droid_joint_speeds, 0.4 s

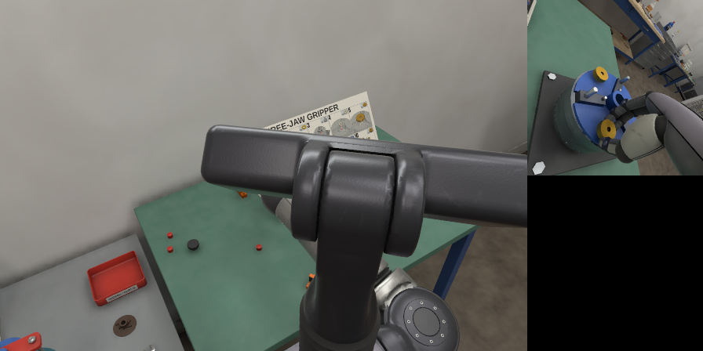R joints 109 -10 -40 69 9 -67 114, 500 -354 961, 0 0 -100, -68 -74 0, 17, tips 10 25 104, 20 55 105, 5 54 105, -8 36 47. Torso joints 835. Base. Camera -73 125 1721, 68 -35 -64, -50 -87 -5

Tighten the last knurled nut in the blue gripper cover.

[-0.08, 0.10, -0.02, -0.21, 0.09, -0.26, 0.22, 0.97, 0.004, 0.000, -0.001, 0.000, 0.000, 0.000, 0.000, 0.000, 0.000, 0.000, 0.000, 0.000, 0.000, 0.000, 0.000, 0.000]
